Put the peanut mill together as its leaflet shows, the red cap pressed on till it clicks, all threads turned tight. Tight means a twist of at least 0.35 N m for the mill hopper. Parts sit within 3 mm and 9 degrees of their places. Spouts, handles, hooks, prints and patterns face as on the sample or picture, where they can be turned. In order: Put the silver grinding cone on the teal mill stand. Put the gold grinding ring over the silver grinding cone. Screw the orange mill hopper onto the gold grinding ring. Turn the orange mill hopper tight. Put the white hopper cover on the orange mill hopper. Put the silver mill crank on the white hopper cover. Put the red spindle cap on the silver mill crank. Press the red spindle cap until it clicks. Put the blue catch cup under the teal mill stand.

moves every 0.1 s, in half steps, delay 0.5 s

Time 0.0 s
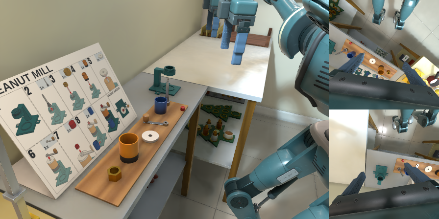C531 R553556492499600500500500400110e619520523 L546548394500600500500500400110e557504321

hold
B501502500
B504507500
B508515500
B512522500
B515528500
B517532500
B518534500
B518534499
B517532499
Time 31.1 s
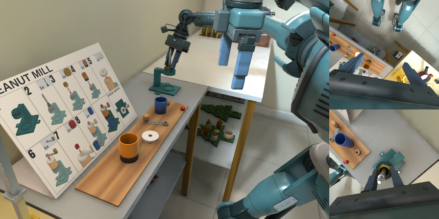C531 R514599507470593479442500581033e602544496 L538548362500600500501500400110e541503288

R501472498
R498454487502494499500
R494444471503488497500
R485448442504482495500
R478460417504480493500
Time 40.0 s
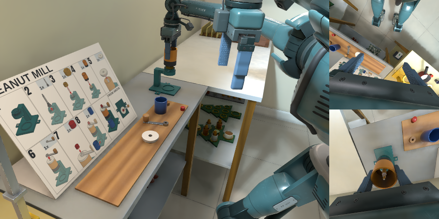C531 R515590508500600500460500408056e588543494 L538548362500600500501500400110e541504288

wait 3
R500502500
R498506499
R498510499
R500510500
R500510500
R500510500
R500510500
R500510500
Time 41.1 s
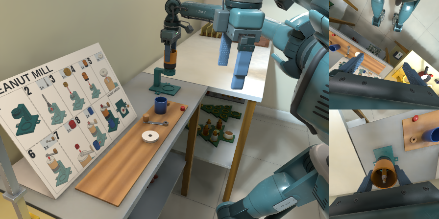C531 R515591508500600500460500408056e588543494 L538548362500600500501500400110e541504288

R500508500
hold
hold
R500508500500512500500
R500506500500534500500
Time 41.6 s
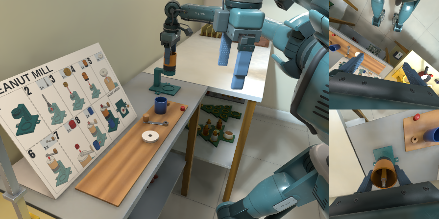C531 R515594508500600500460500408056e589544494 L538548362500600500501500400110e541504288

R500504500500560500500
R500504500500582500500
R500504500502596501500
R500504500502600501500
R498504499502600501500
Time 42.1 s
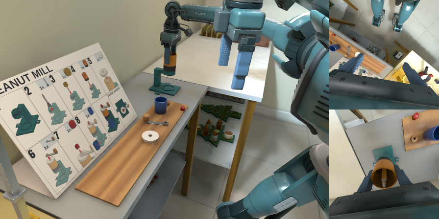C531 R515594508500600500455500411056e589544494 L538548362500600500501500400110e541504288

R498504499502600501500
R498504499502600501500
R498504499502600501500
R498504499502600499500
R498504499502600499500
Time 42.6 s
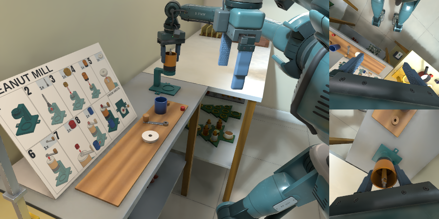C531 R515594508500600500406500467056e589544494 L538548362500600500501500400110e541504288

R498502499502600499500
R498504499502600499500
R498504499502600499500
R498504499502598499500
R498504499502600499500
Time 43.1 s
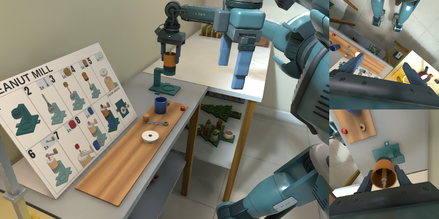C531 R515594508499600499415500553056e589544494 L538548362500600500501500400110e541504288

R498504501503600497500
R498504501503600497500
R498504501502600499500
R498504501502600499500
R498504501502600499500
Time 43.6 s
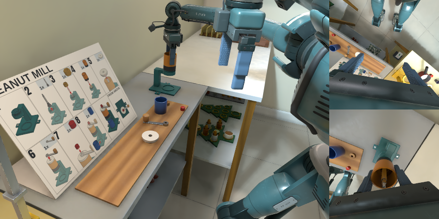C531 R515594508499600499496501600056e589545495 L538548362500600500501500400110e541504288

R498504501502600499500
R498504501503600497500
R498504501503600497500
R499504502503600497500
R499504502501600498500
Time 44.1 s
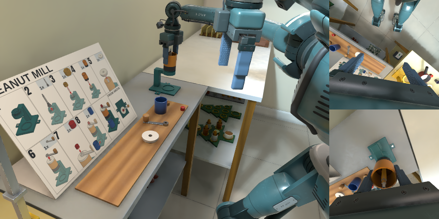C531 R515594508499600499575501566056e589545495 L538548362500600500501500400110e541504288

R499504502501600498500
R499504502501600498500
R499504502501600498500
R499504502501600498500
R500504500501600498500
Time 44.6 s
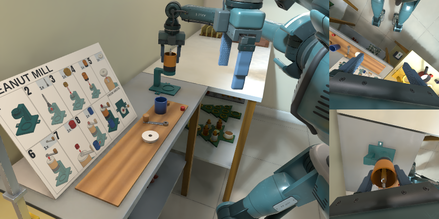C531 R515594508499600500598501483056e589546495 L538548362500600500501500400110e541504288

R500504500501586498500
R500506500501568498500
R500506500501542498500
R500506500501518498500
hold
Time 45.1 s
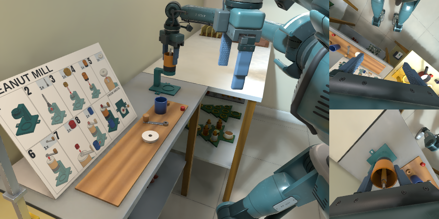C531 R515594508499600500556501417056e589546495 L538548362500600500501500400110e541504288

hold
R500500500501492498510
R500500500501480498500
R500500500501446498500
R500500500499412498500
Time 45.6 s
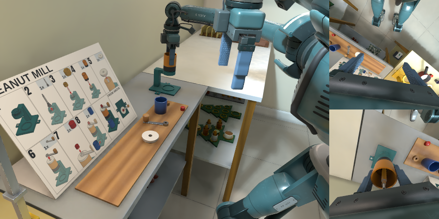C531 R515594508499600500517500402056e589546495 L538548362500600500501500400110e541504288

R500500500498394499500
R500500500498390499500
R500500500500390500500
R500500500500390500500
R500500500500390500500
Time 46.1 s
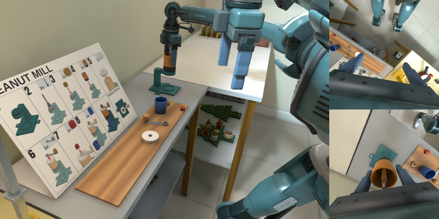C531 R515594508500600500552500414066e588547494 L538548362500600500501500400110e541504288

R500500500498390499500
R500500500498390499500
R500500500498390499500
R500500500500390500500
R500500500500388500500
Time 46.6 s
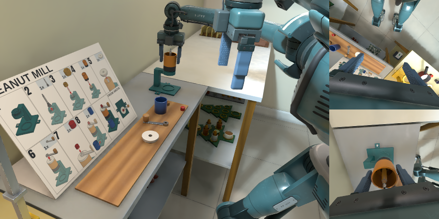C531 R515594508500600500599500486066e588547494 L538548362500600500501500400110e541504288

R500500500500390500500e501494502
R500500500498390499500
R500500500498390499500
R500500500498390499500
R500500500500390500500
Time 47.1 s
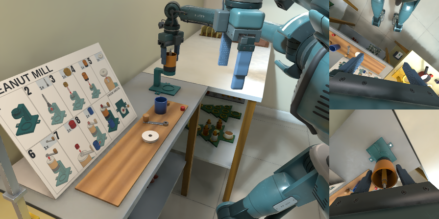C531 R515594508500600500566500576066e588547494 L538548362500600500501500400110e541504288

R500500500500394500500
R500500500500414500500
R500500500498440499500
R500500500500468500500
hold
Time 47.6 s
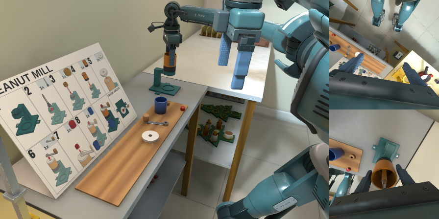C531 R515594508500600500464500593066e588547494 L538548362500600500501500400110e541503288

hold
hold
R499500502500502500460
R500500500500506500460
R500500500500518500460
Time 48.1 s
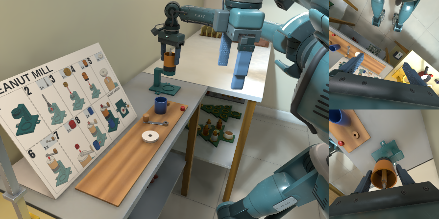C531 R515594508500600500425499566066e588547494 L538548362500600500501500400110e541503288

R498500499500536500460
R498500499500566500490
R498500499500592500490
R498500499502606501490
R498500499502608501500
R498500499502606501500e501494502
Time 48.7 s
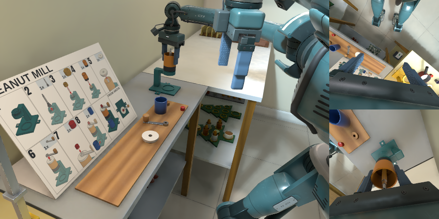C531 R515594508500600500429500570055e588547494 L538548362500600500501500400110e541503288

R498500499502608501500
R498500499502608501500
R500500500504608501500
R500500500504606499500
R498500499504608499500
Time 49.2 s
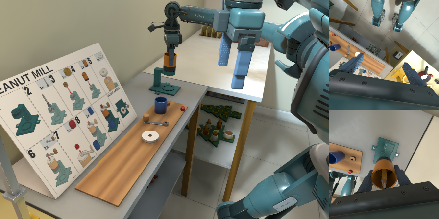C531 R515594508500600499499501600055e588547494 L538548362500600500501500400110e541503288

R498500499504608499500
R498500499504608499500
R500500500505608497500
R500500500503608497500
R500500500503608497500
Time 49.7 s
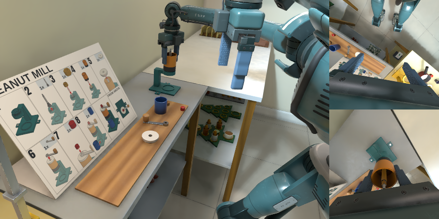C531 R515594508499600499582501557055e588547494 L538548362500600500501500400110e541503288

R498500499503606497500
R498500499503608497500
R498500499503604497500e494496500
R498500499501584496500
R498500499501558496500
